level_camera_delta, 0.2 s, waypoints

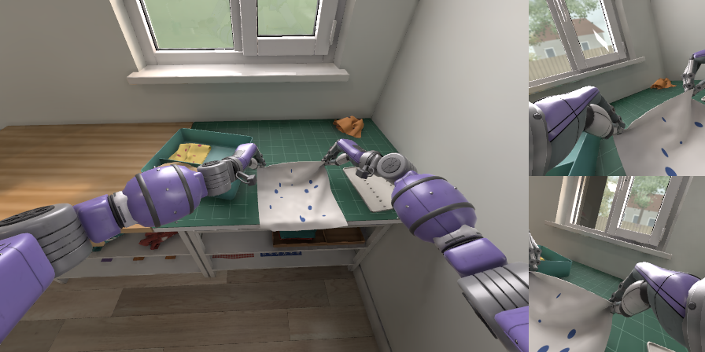R 209 441 517, -44 82 37, -14 -48 87, 0, tips 14 40 125, 23 48 125, 4 47 125, -13 47 121. L -11 441 496, 42 82 40, -10 48 -87, 0, tips 13 -46 124, 22 -50 126, 2 -51 126, -13 -47 122. Base. Head 2 45. Camera 514, 0 71 71, 100 0 0

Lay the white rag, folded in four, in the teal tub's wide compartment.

R500488481502500500501t503521492i497489496m500494497r500500500 L500487483502500500500t506468483i496522489m502511493 E499500
